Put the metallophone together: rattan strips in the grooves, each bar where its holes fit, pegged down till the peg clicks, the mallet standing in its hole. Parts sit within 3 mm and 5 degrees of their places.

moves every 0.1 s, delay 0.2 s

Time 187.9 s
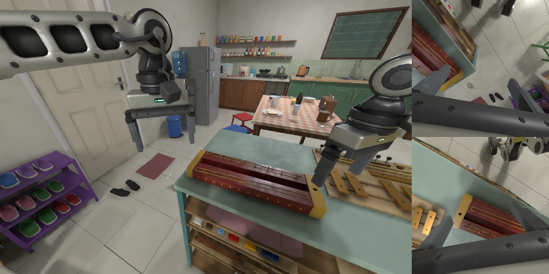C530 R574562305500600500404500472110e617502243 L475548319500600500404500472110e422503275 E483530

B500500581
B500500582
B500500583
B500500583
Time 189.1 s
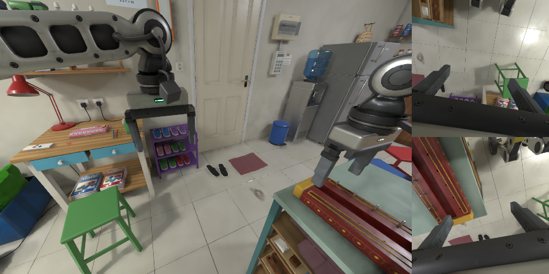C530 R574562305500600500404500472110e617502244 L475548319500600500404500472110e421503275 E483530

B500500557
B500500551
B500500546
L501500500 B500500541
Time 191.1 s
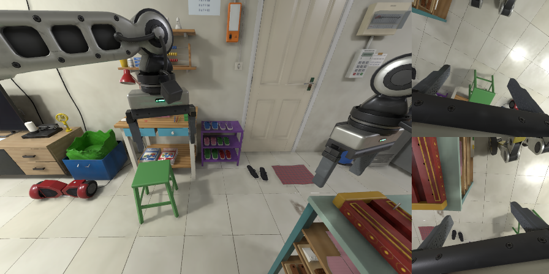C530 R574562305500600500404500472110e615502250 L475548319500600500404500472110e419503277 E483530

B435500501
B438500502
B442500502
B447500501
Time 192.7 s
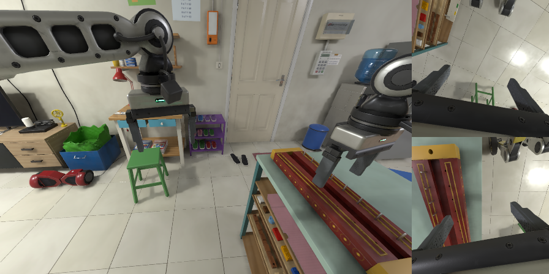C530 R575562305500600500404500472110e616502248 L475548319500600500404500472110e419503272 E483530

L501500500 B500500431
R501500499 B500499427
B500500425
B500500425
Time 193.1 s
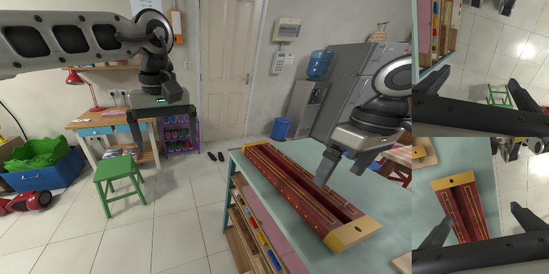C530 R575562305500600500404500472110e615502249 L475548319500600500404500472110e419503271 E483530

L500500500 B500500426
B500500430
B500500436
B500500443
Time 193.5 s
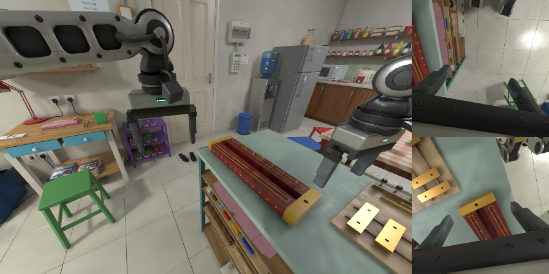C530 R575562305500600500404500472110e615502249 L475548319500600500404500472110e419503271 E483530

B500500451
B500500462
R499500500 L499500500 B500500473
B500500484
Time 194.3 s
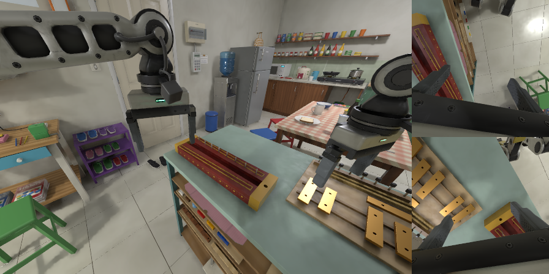C530 R574562305500600500404500472110e616502246 L475548319500600500404500472110e420503273 E483530

hold
E494502
E473512
E442526
E412539
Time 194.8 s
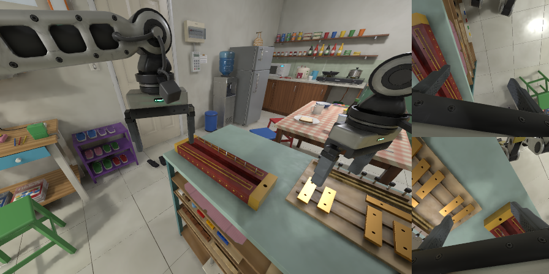C530 R573562306500600500405500470110e616502248 L474548319500600500404500470110e419503272 E482530

E396545
E400543
E424533
hold
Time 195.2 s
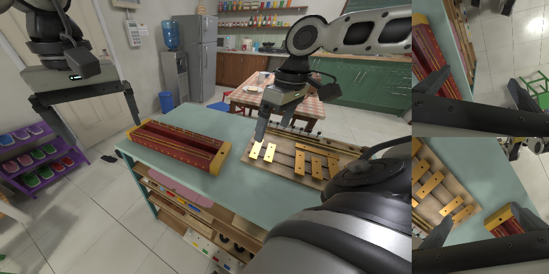C539 R539558329500600500422500438110e599498290 L441544305500600500422500438110e407499242 E461539

hold
hold
hold
hold
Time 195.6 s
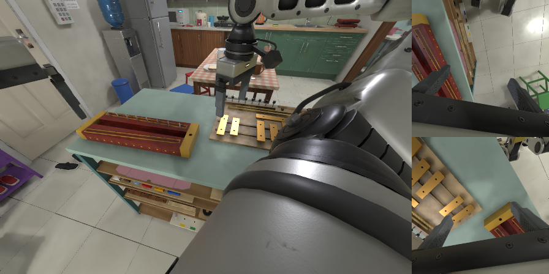C544 R517555336500600500436500423110e584496310 L426542292500600500436500423110e406497224 E449544

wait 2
R500500501
R500499504500500501500
R501497510501499502500
R503495518501498503500
R505494526501497504500
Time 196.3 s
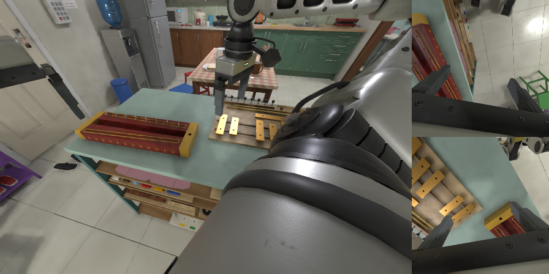C544 R517555337499600500436499423110e584496311 L426541292500600500436500423110e406497224 E449544

R509494533502496504500
R513493538503495505500
R518494542504495505500e505514503
R525496545504495504500e505516504
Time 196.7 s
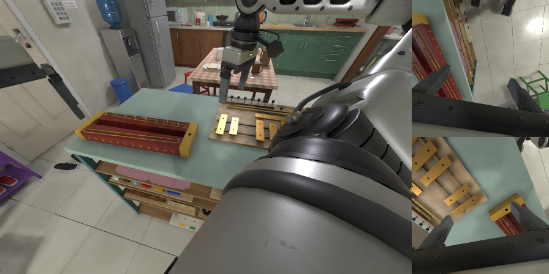C544 R520552350493600502441497420110e585499311 L426541292500600500436500423110e406497224 E449544

R531498547504494504500e504516505
R537502546504494503500e504517505
R542506544503494502500e503516505
R546510540503494501500e501515506
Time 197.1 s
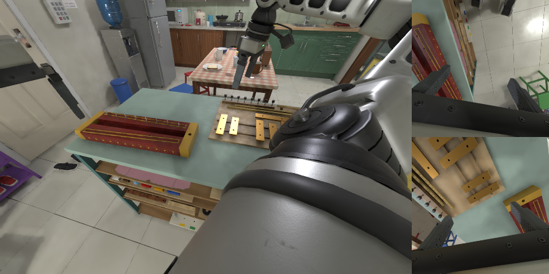C544 R532551370485599507448498415110e588506313 L426541292500600500436500423110e406497224 E449544

R549513535503493499500e501516505
R551516530502493498500e500517506
R550518524501493498500e499515506
R547519518500493497500e498513505
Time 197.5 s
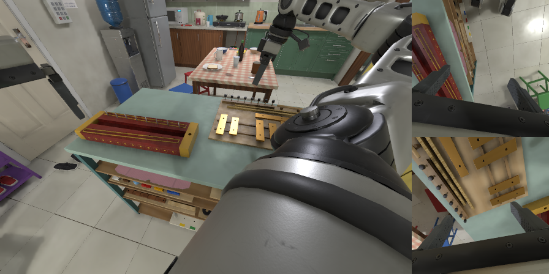C544 R553556387483598508457500410110e588513316 L426541292500600500436500423110e406497224 E449544

R544519512500493497500e498511505
R539518508500494497500e498509505
R535516504499495497500e498508504
R529513502499495498500e497506506
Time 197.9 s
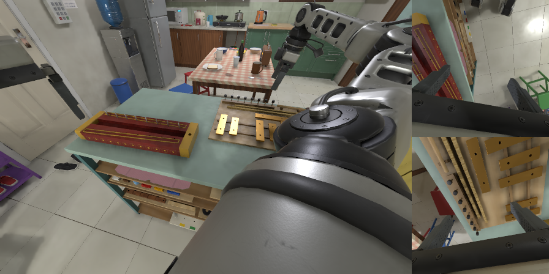C544 R573564394485599506467501405110e587519319 L426542292500600500436500423110e406497224 E449544

R522510500499496498500e498505504
R515508499499497498500
R509505500
R505502500
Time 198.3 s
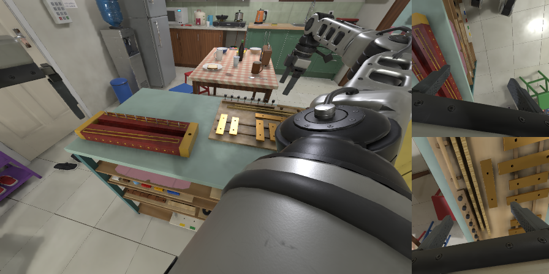C544 R585569394488599503474500403110e586522321 L426541292500600500436500423110e406497224 E449544

hold
hold
R496504501500500500460
R492511503500500500460
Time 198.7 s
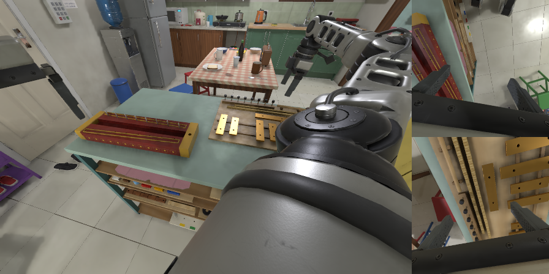C544 R587570394488599503475500403110e586523321 L426542292500600500436500423110e406497224 E449544

R485519505500500500460
R480526506500500500460
R479529507500500500462
R481529507
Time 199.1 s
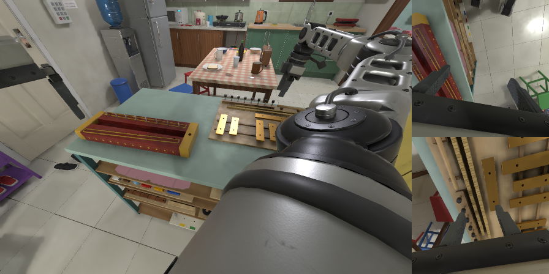C544 R582577396488599503475500403042e586523322 L426542292500600500436500423110e406497224 E449544

R487523504
R494516502
R498507500
R499502500
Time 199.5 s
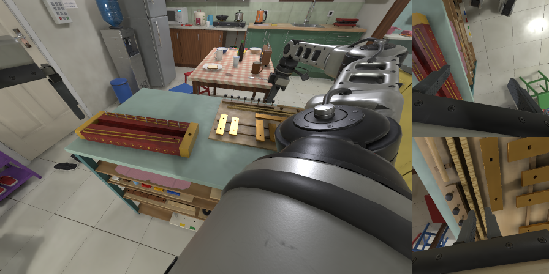C544 R575588398488599503475500403018e583526324 L426542292500600500436500423110e406497224 E449544

R500500500
hold
R500501500500500500488
R498507500
R496515500
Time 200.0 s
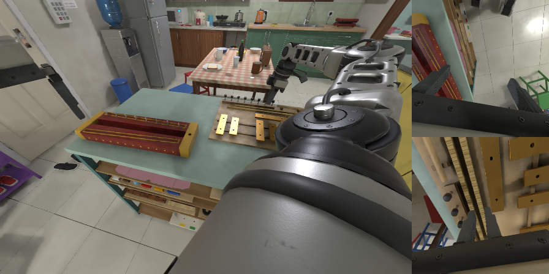C544 R574589398488599503475500403018e583526325 L426542292500600500436500423110e406497224 E449544

R494523500
R495526500
R497520500
R499512499
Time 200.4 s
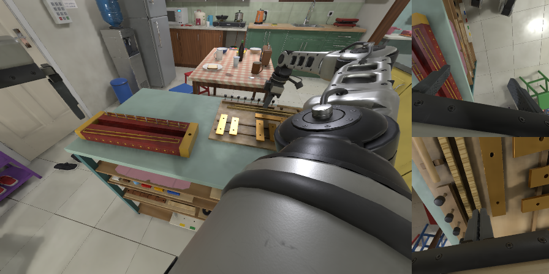C544 R573597398488599503475500403002e582527326 L426542292500600500436500423110e406497224 E449544

R499506498
R499503498
R499502497
R499499496499500500500
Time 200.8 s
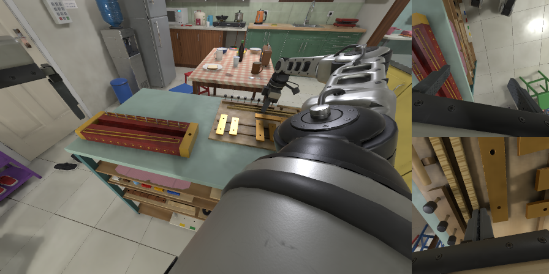C544 R572601398488599504475501403003e581528327 L426542292500600500436500423110e406497224 E449544

R499494497
R500488500
R500491500
R500497500
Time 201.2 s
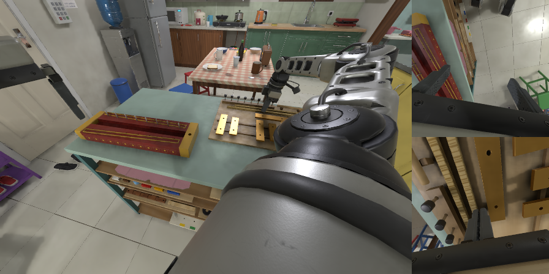C544 R572600397488599503475500403002e582527325 L426542292500600500436500423110e406497224 E449544

hold
hold
R501495500500500500516
R503490501
R505485501
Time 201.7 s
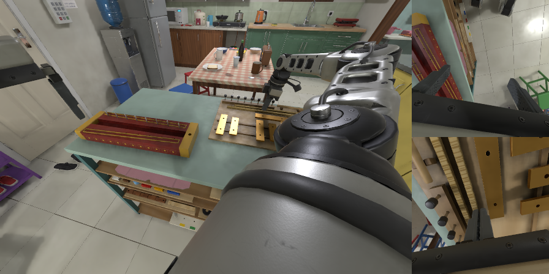C544 R572598397488599503475500403002e583527325 L426541292500600500436500423110e406497224 E449544

R505482502
R505485502
R504490501
R502495501
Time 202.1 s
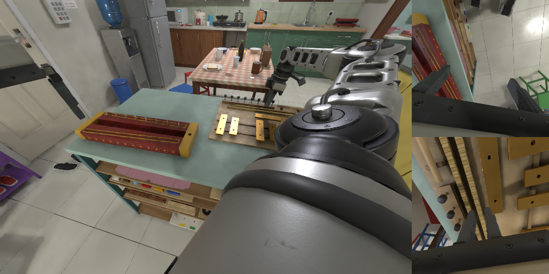C544 R574591397488599503475500403018e583526324 L426542292500600500436500423110e406497224 E449544

hold
hold
hold
R498508500500500500488
R495516500
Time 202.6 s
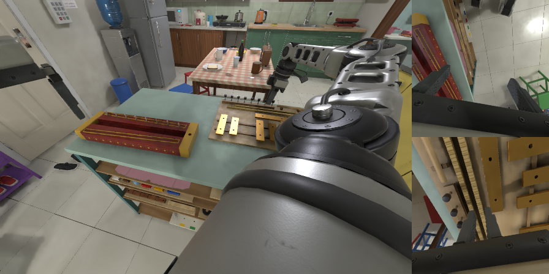C544 R575589398488599503475500403018e583526324 L426542292500600500436500423110e406497224 E449544

R494523501
R495526501
R497521501
R499512500
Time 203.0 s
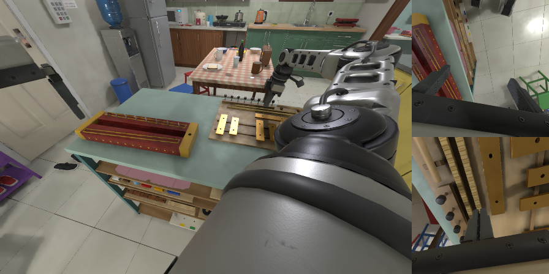C544 R573595398488599503475500403002e582527326 L426542292500600500436500423110e406497224 E449544

R499506499
R499503497
R499502496
R499499496
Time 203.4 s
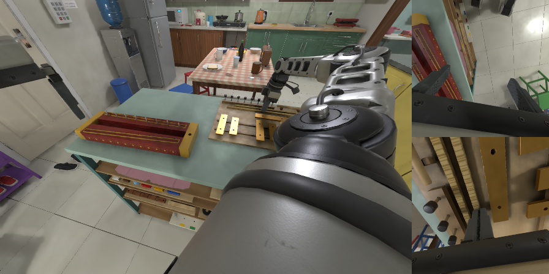C544 R572601398488599503474500403002e581528327 L426542292500600500436500423110e406497224 E449544

R499494497
R500489499
R500491500
R500496500
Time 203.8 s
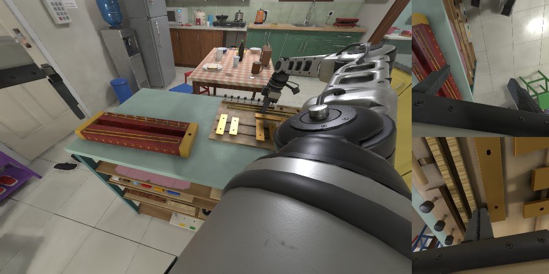C544 R572600397488599503475500403002e582527325 L426542292500600500436500423110e406497224 E449544

hold
R500500500
R500500500500500500515
R501496501
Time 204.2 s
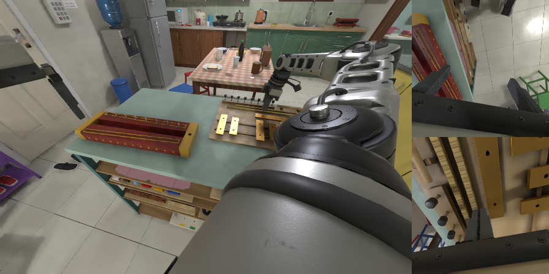C544 R572598397488599503475500403002e583526325 L426542292500600500436500423110e406497224 E449544

R503491501
R504485501
R505481502
R505484502
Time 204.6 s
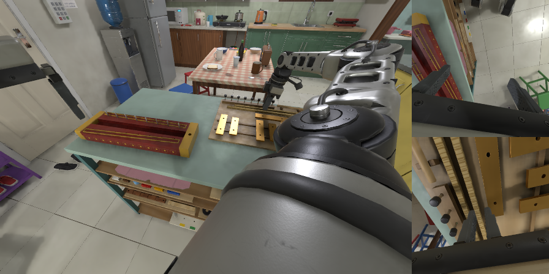C544 R572595397488599503475500403017e583526325 L426542292500600500436500423110e406497224 E449544

R504490501
hold
hold
hold
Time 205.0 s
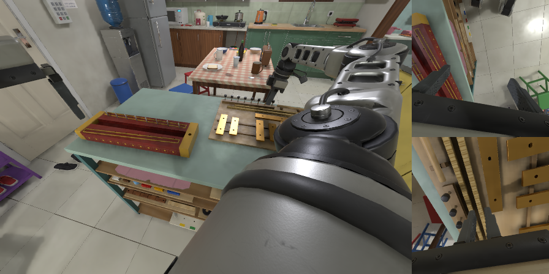C544 R574589397488599503475500403017e583525324 L426542292500600500436500423110e406497224 E449544

R500507501
R500515502
R501523502
R500528501
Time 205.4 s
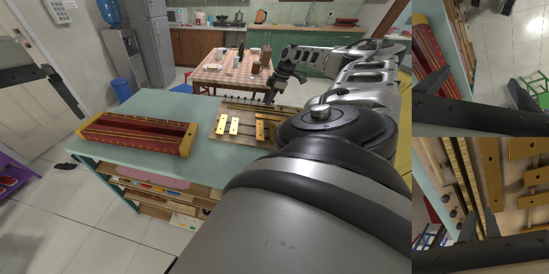C544 R574591398488599503475500403017e583526325 L426542292500600500436500423110e406497224 E449544

R500524500
R500516500
R500507500
hold
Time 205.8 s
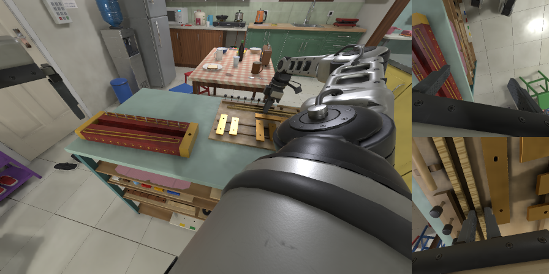C544 R575602398488599503475500403017e581528327 L426542292500600500436500423110e406497224 E449544

hold
R500500500500500500483
hold
hold
hold
